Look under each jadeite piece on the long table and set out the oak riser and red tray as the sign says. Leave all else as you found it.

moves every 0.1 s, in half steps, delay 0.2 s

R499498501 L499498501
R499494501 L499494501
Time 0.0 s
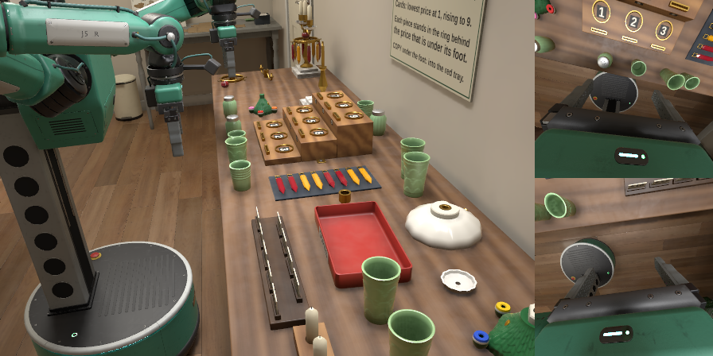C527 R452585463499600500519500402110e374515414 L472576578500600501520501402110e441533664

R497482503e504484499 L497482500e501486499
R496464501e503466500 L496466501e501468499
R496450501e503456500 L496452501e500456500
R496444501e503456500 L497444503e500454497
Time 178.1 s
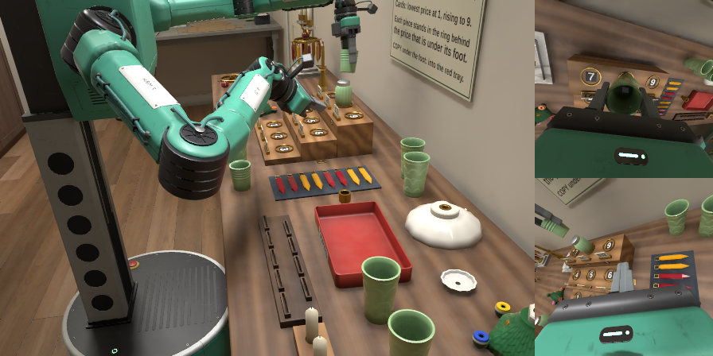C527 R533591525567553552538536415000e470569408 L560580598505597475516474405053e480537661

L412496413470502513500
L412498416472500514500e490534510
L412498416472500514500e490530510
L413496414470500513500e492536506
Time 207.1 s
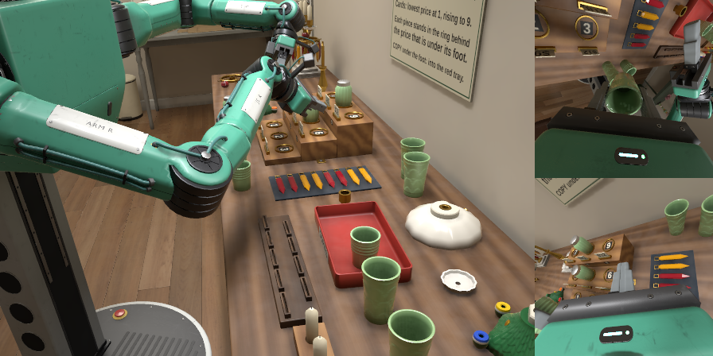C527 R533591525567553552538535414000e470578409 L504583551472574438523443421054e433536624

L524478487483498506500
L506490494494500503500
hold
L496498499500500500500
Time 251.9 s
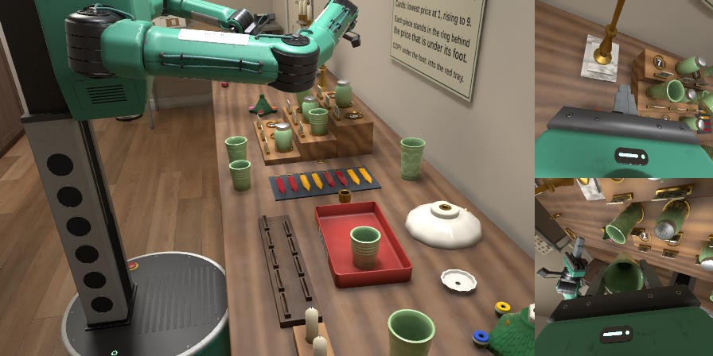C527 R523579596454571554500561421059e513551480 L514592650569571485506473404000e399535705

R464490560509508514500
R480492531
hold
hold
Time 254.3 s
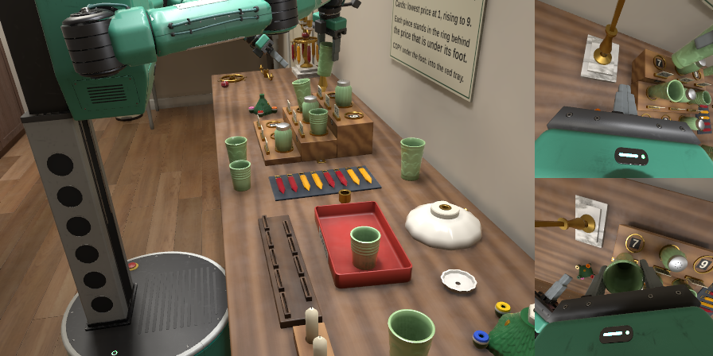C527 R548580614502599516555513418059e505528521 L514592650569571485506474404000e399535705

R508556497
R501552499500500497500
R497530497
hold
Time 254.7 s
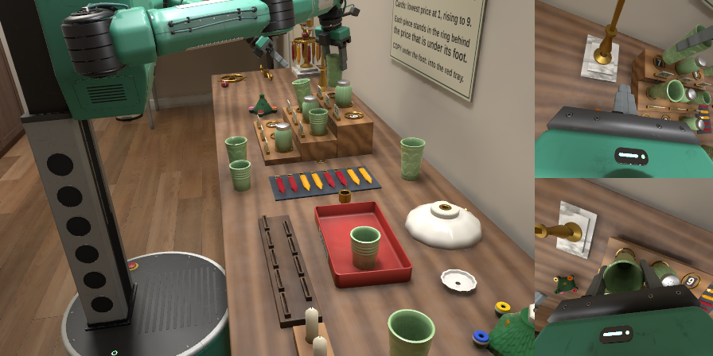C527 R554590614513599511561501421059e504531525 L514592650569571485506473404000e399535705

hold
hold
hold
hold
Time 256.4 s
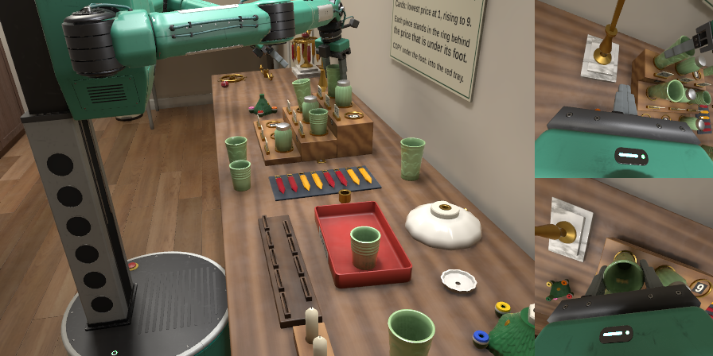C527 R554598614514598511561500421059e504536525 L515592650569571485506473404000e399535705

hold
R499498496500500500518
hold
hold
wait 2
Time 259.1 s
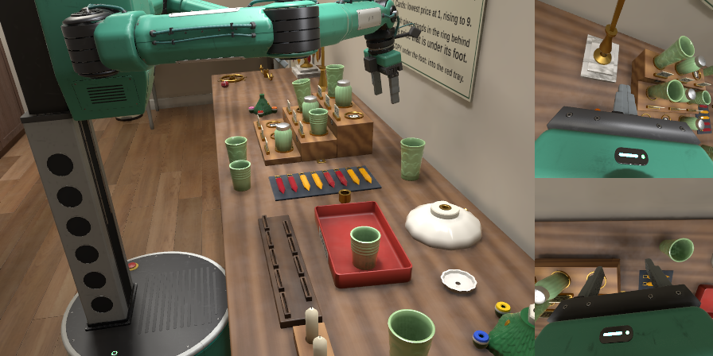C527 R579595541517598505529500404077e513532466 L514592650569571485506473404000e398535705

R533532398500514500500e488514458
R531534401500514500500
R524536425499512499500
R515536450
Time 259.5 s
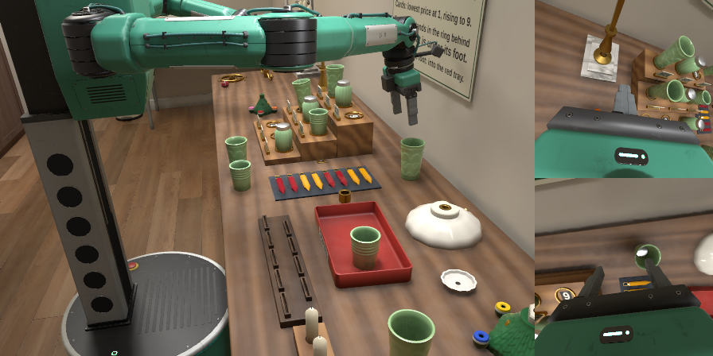C527 R586602520517598503518500402077e510535454 L514592650569571485506473404000e399535705

R506520477500502500500
R500506492
hold
hold
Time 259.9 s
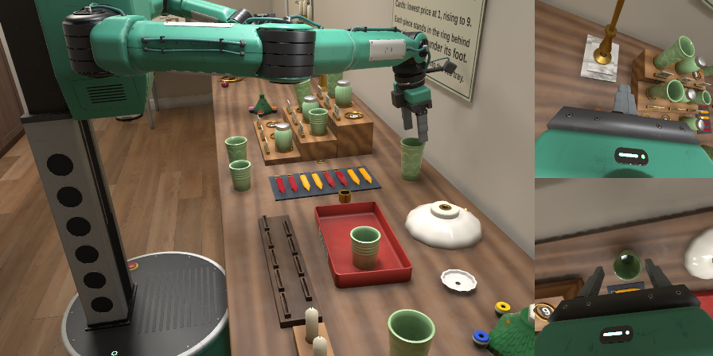C527 R589608511517598502514500401077e509539450 L514592650569571485507474404000e399535705

R496516493
R496534487
R496548487
R499548493
R497546497e503520511
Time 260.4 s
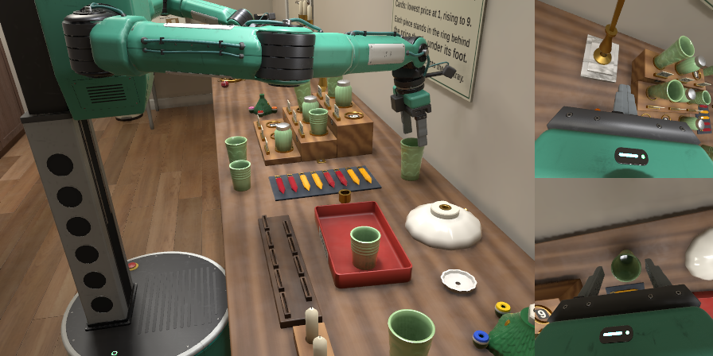C527 R589612510517598502514500401077e509540449 L514592650569571485506473404000e399535705

R497538500
R497522500
hold
hold
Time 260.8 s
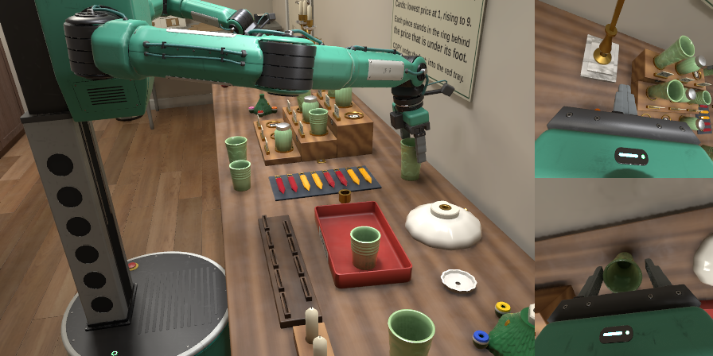C527 R589622509517598502514500401077e509545450 L514593650569571485507473404000e398536705

R499498499500500500469
hold
hold
hold
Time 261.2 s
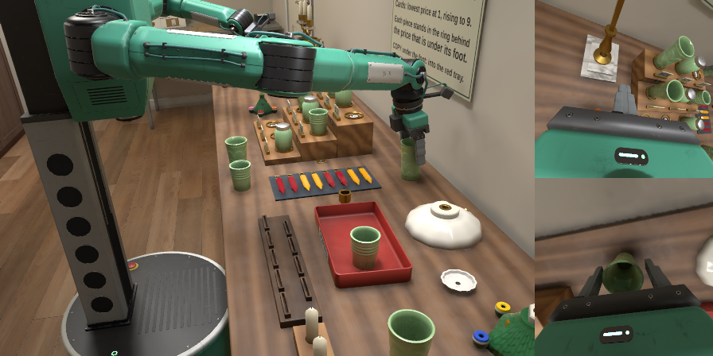C527 R589623509517598502514500401067e509545451 L514592650569571485506473404000e398536705

hold
hold
R497470497
R497442497
R497418500
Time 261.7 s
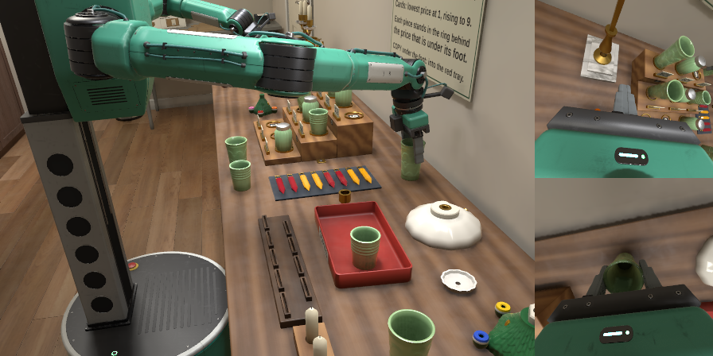C527 R589623509517599502514500401056e509545451 L514592650569571485506473404000e398536705

R492412506501500501500e503456500
R485410516503500503500
R476414530506500506500
R462428547510500510500
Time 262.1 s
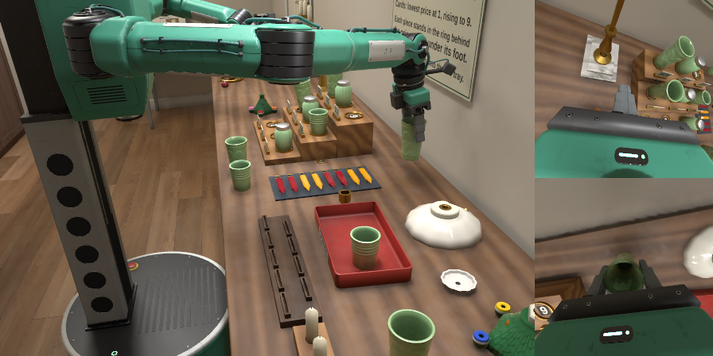C527 R587604511516599503514501401056e508536448 L514592650569571485506474404000e399534705

R451438567513500515500
R440452581516500518500
R433464588517500520500e510498530
R431474590519500521500e507502527
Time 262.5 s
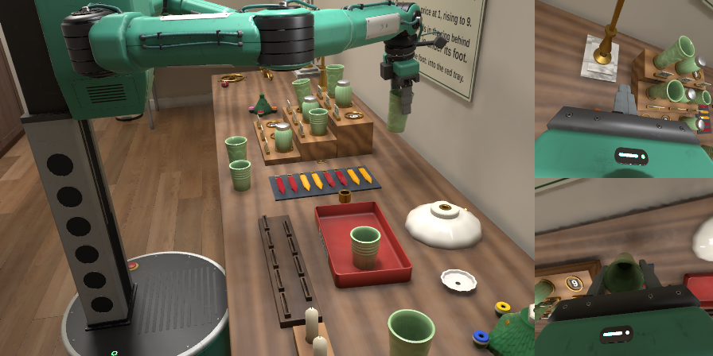C527 R580592522508599510513509401056e509532449 L514592650569571485506474404000e399534705

R431476592520500520500e510506532
R431478590520500520500e510512532
R430478591519500521500e507516532
R433476588517500520500e507512538
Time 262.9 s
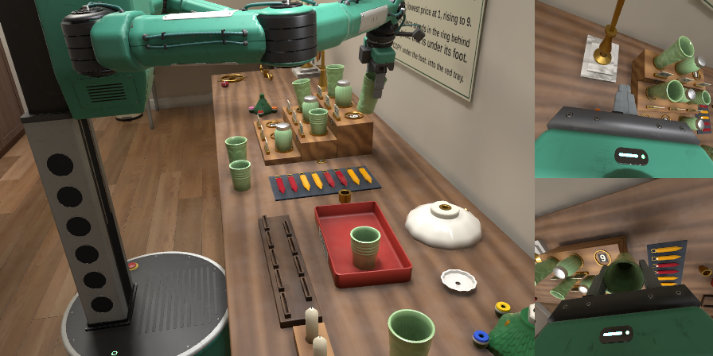C527 R566587541494597523511523403056e510532454 L514592650569571485506474404000e399534705

R433480591518500518500e509516540
R431482592520500520500e507518538
R430484591519500521500
R431486590519500521500
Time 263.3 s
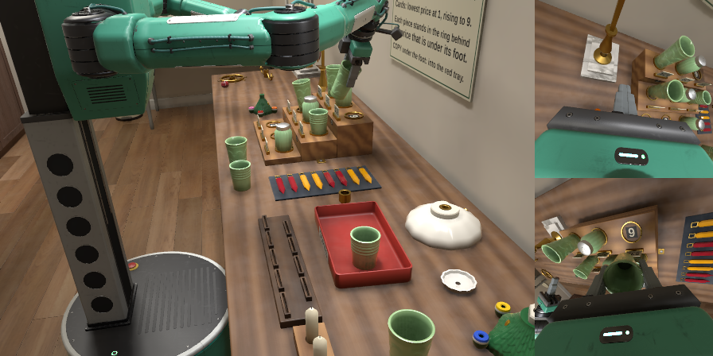C527 R552583561481592535506537407056e512535461 L514592650569571485506473404000e399535705

R431486590520500520500
R433488591518500518500
R431488590517500520500e503528554
R431488590519500521500e500528551
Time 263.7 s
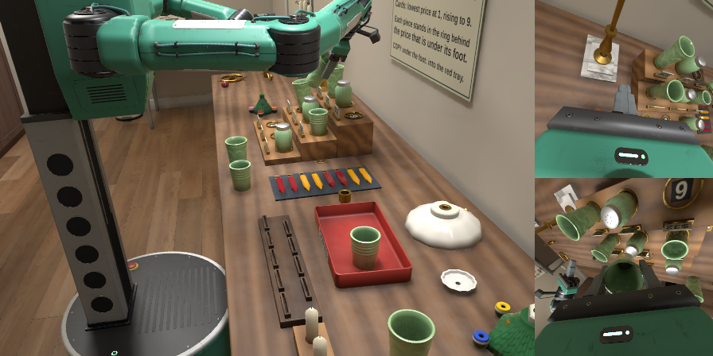C527 R537580580468583547500549413056e513540470 L514592650569571485506473404000e399535705

R431486590520500520500e499534555
R433486591520500520500e496536558
R434486587518500518500e495534559
R445488572516500515500e493530552
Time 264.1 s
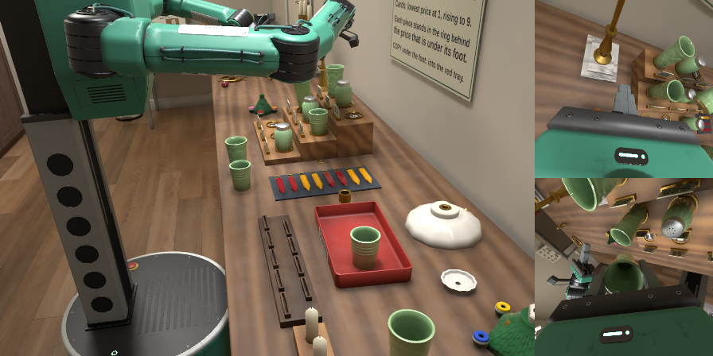C527 R523578600457571556492559420056e513546480 L514592650569571485506474404000e399535705

R459490553513500513500e493524538
R478494526e496514524
R492496506
hold
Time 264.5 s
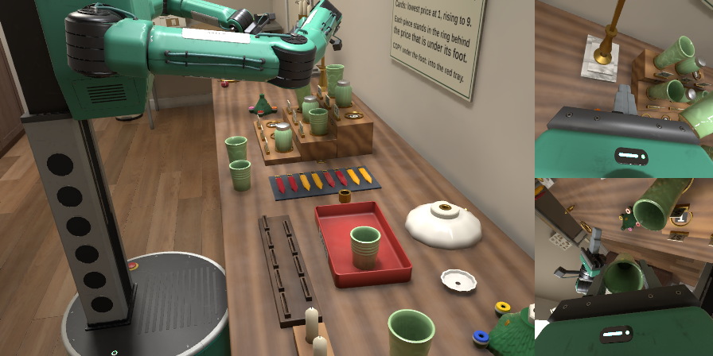C527 R513577614450560563485566426056e512552490 L514592650569571485506473404000e399535705

hold
R493508482490500490500
R490518468481500479500
R487520459477500475500
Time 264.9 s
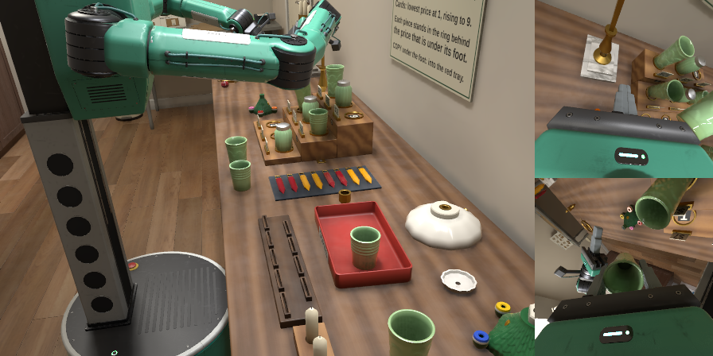C527 R512577613451562561487564424056e512551490 L515592650569571485506473404000e399535705

R487520456476500473500
R487522456474500472500
R490522456474500472500
R488520455474500472500
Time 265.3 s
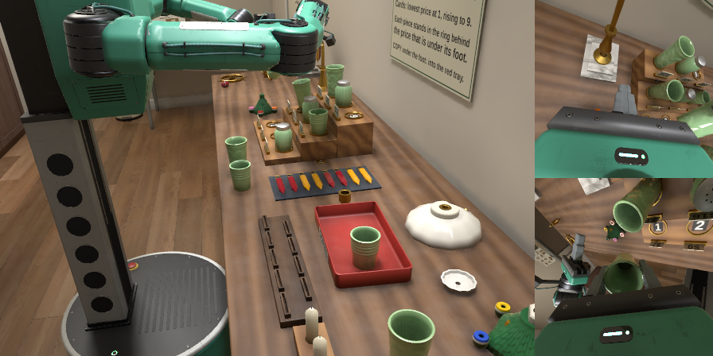C527 R510582606463578551497553416056e513544487 L514592650569571485506474404000e399535705

R488520455474500472500e500444497
R488520455474500472500e499446504
R490518456476500473500e497450509
R488518455476500473500
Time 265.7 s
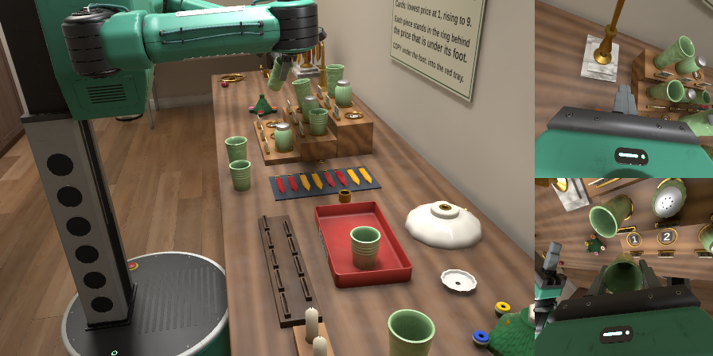C527 R508587597481592535506537407056e514533484 L514592650569571485506473404000e399535705

R488520455473500473500
R488526455473500473500
R490534459476500473500
R493546462480500477500
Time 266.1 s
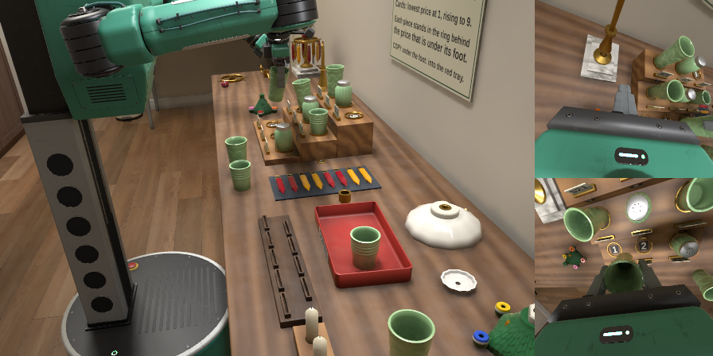C527 R507591588500599517512517402056e513522486 L514592650569571485506474404000e399534705

R494554469484500482500e497498525
R494560480490500487500e499512527
R496560490494500494500e502526521
R496558496e503534514
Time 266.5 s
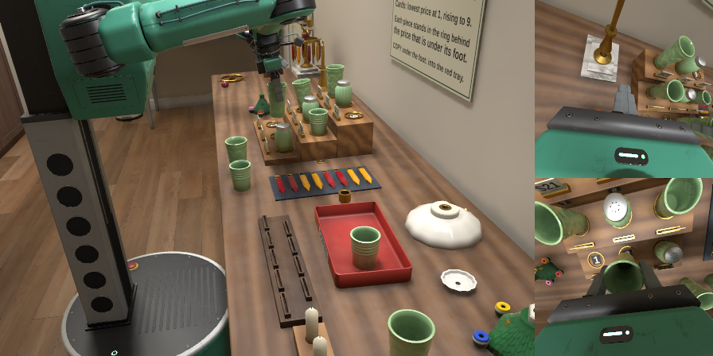C527 R506602581516599504513502401056e512519491 L514592650569571485506474404000e399535705

R499550496500500500500
R500530497
hold
hold
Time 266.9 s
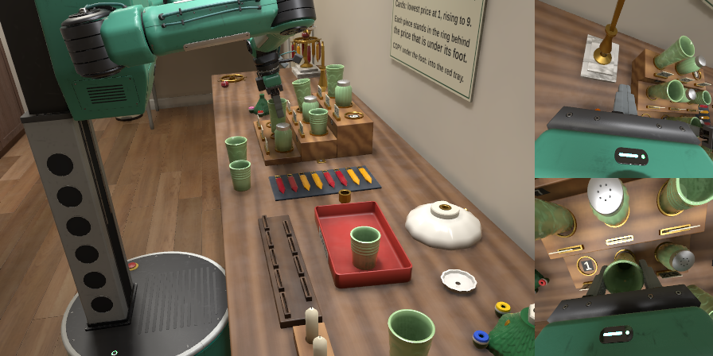C527 R505614580517599502513500401056e512524494 L515592650569571485506473404000e399535705

hold
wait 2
R497500497
R497504497
R497508497
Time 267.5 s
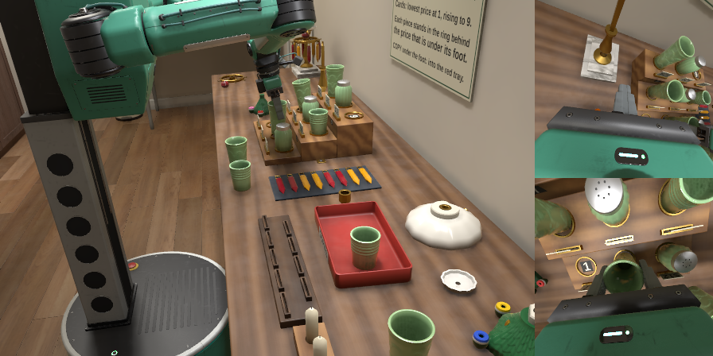C527 R505614580517598502513500401056e513525494 L514592650569571485506473404000e399535705

R499510499
R499510499
R499510499
R497506497
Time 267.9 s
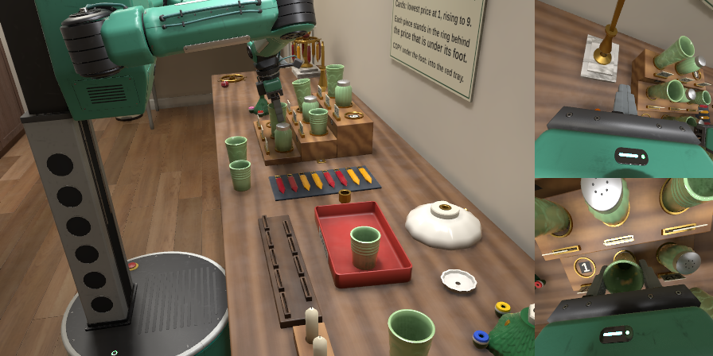C527 R505617580517598502513500401056e513527494 L514592650569571485506473404000e399535705

hold
R497498497
hold
hold
hold
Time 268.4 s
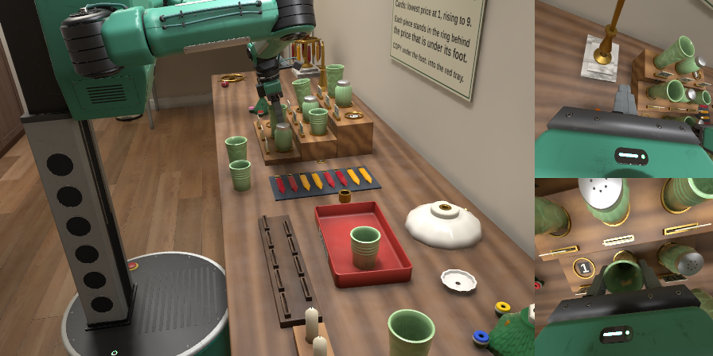C527 R505618580517598502513500401056e513528494 L514592650569571485506473404000e399535705

hold
hold
R499498499500500500521
hold
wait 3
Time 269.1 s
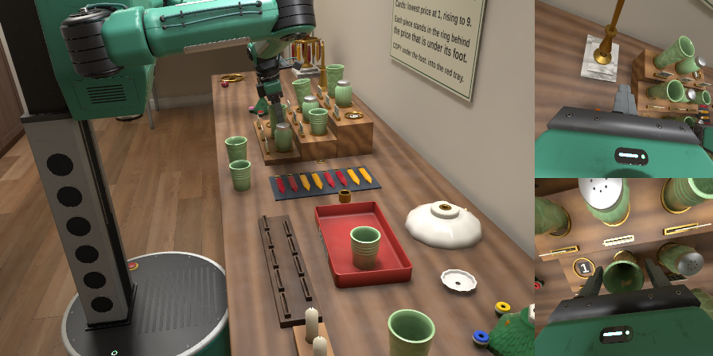C527 R505618580517598502513500401077e513528494 L514592650569571485506473404000e399535705

hold
R497472497
R497446497
R496426493500502500500
R490426485501506501500
R474448458501516504500e498466462
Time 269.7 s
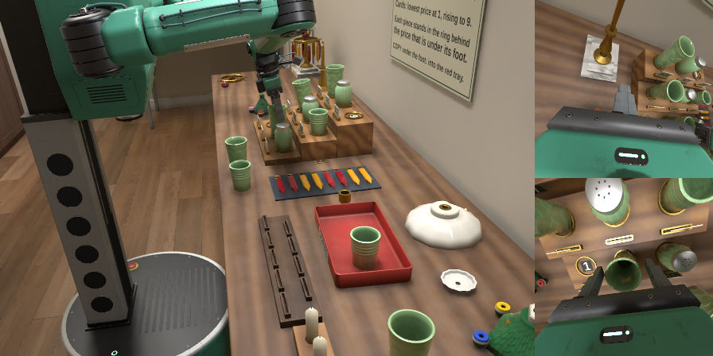C527 R505612580517598502513500401077e513525493 L515592650569571485506473404000e399535705

R459478431501528507500e500478449
R450498414500534508500
R447506411501534510500
R444510411501534510500
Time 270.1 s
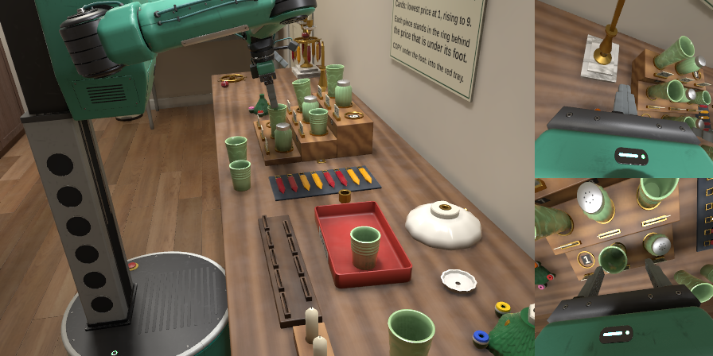C527 R500602573515599501502501400077e512518485 L514592650569571485506473404000e399535705

R446510413501534510500
R446510413501536510500e491504432
R446510413500536508500e490504431
R446508413500534508500e487510425
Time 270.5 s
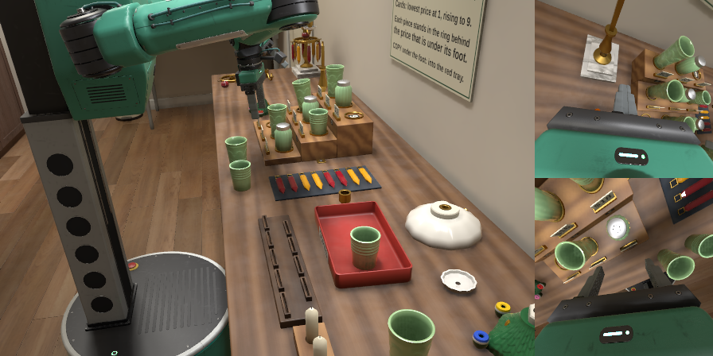C527 R489604554508600500477502403077e512519470 L514592650569571485506473404000e399535705

R449510418501532510500e484516425
R459516434501526507500
R471520455501518504500
R486514477
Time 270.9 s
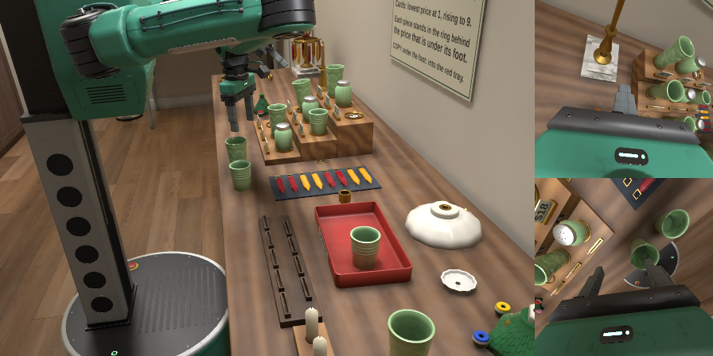C527 R479606537502600500454500411077e509521455 L514592650569571485506473404000e399535705

hold
R499498499
hold
R497500497
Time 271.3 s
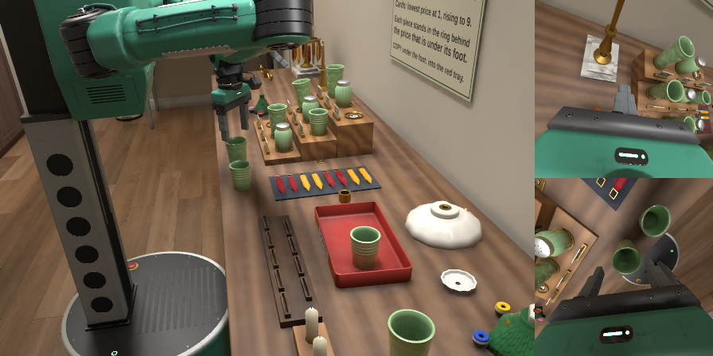C527 R475609531500600500447500415077e508523449 L514592650569571485506473404000e399535705

R497516492
R499532487
R499544487500502500500
R499548493
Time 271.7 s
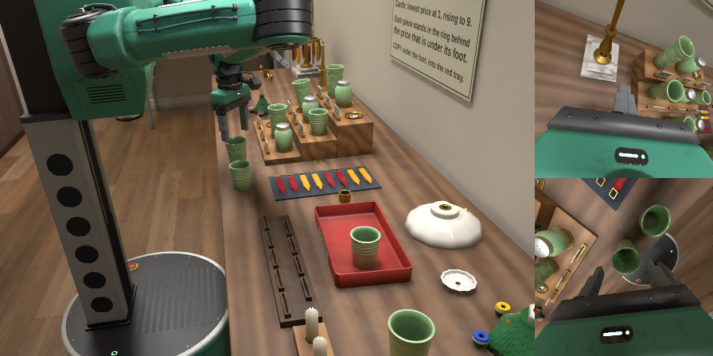C527 R475610530500600500447500415077e508524449 L514592650569571485506473404000e399535705

R500544497
R499538499e503524511
R499522499
hold
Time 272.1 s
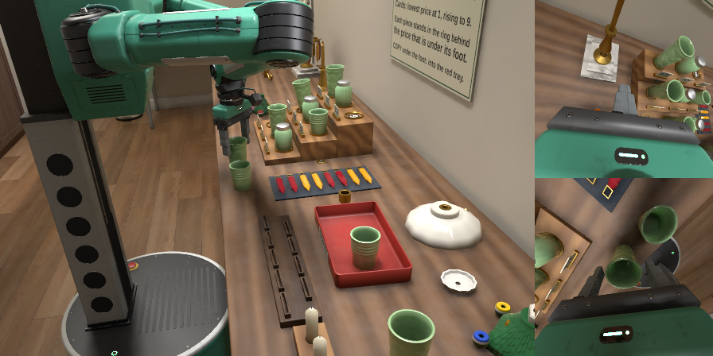C527 R475619529500600500446500416077e508531449 L514592650569571485506474404000e399535705

hold
R497498497500500500469
hold
hold
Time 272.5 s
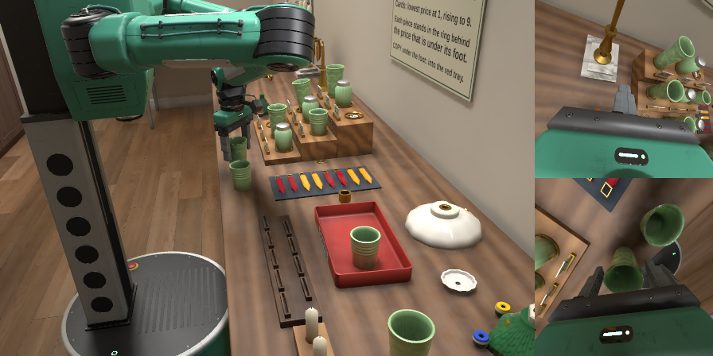C527 R475622529500600500446500416077e509533450 L514592650569571485506473404000e399535705

hold
hold
hold
R499472499
R499442499
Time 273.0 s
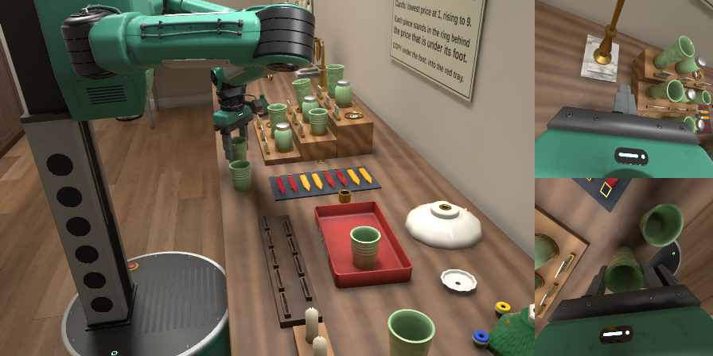C527 R475622529500600500446500416059e509533450 L514592650569571485506473404000e399535705

R499420501
R501414507503498500500e490442487
R507414521507494504500e489444489
R513418535513492507500e489458489
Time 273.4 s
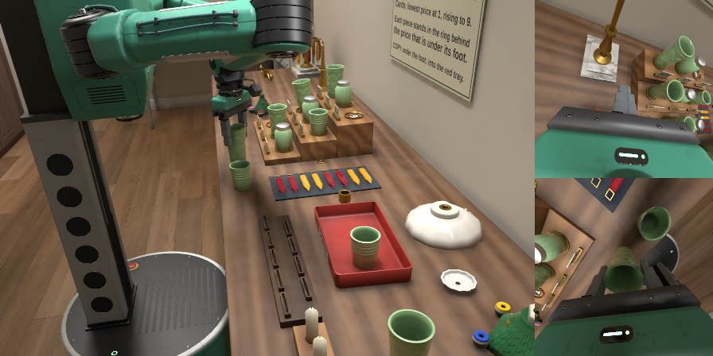C527 R475610529500600500446500416059e508527448 L514592650569571485506473404000e399535705

R524430555518488510500e494480492
R533442572524484513500e500500503
R537458585528482514500e507520513
R537472587528482514500e513534518
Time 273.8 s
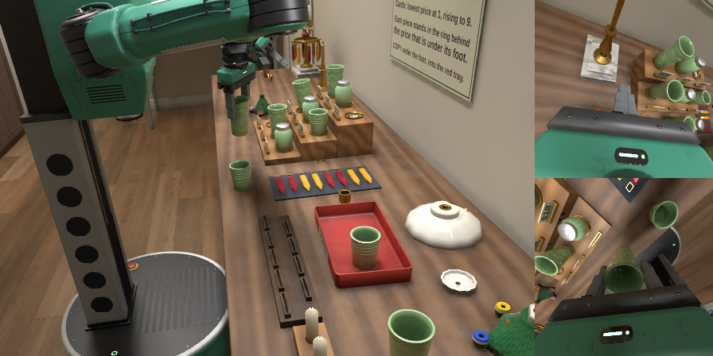C527 R479595539494599510452506412059e506517446 L514592650569571485506474404000e399535705

R537480587528480514500e516542524
R539480589530480515500e516546532
R539478589531482514500e514546534
R537478587531482514500
